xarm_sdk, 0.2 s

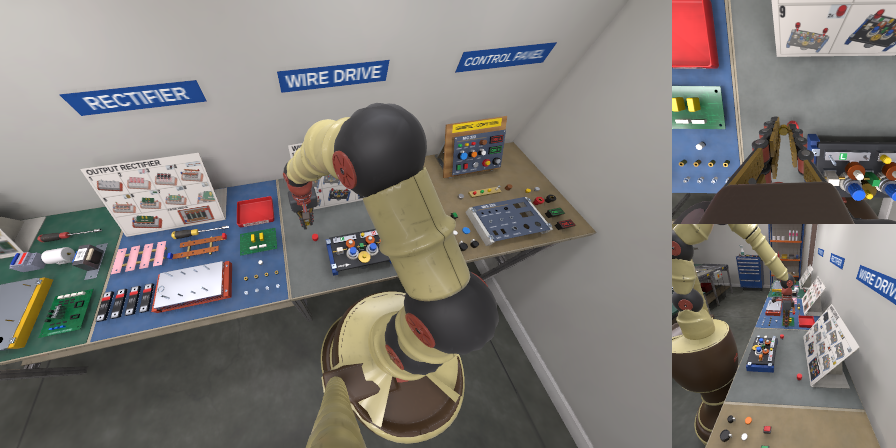R 517 182 967, 1 1 -100, 4 -100 -1, 13. Base. Camera 43 179 1729, 50 -12 -86, -23 -97 0
arm.set_servo_cartesian([517.3, 182.4, 967.1, -179.7, -0.4, 2.2])
arm.set_gripper_position(82)
base.move(0.0, 0.0, 0.0)

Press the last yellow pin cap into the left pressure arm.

arm.set_servo_cartesian([501.5, 164.6, 972.5, -179.6, 0.1, -7.8])
arm.set_gripper_position(42)
base.move(0.1, 0.0, 0.0)
